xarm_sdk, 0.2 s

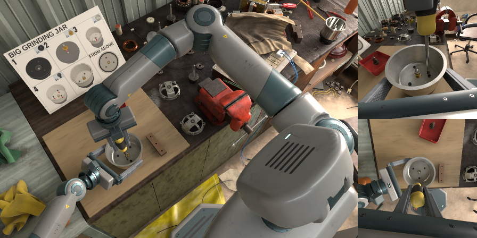R 510 89 227, -1 1 -100, -28 -96 -1, 32. L 540 76 70, 15 -85 -50, -98 -17 0, 121. Base. Camera 109 201 1080, 35 -33 -88, -68 -73 0
right.set_servo_cartesian([509.9, 89.5, 227.1, -179.5, 0.7, -16.0])
right.set_gripper_position(211)
left.set_servo_cartesian([540.4, 76.4, 70.0, -179.9, -60.1, -80.2])
left.set_gripper_position(807)
base.move(0.0, 0.0, 0.0)

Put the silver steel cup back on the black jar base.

right.set_servo_cartesian([508.7, 83.4, 225.6, -179.6, 0.8, 21.5])
right.set_gripper_position(0)
left.set_servo_cartesian([540.5, 76.1, 69.6, -180.1, -60.1, -80.0])
left.set_gripper_position(744)
base.move(0.1, -0.1, 0.0)
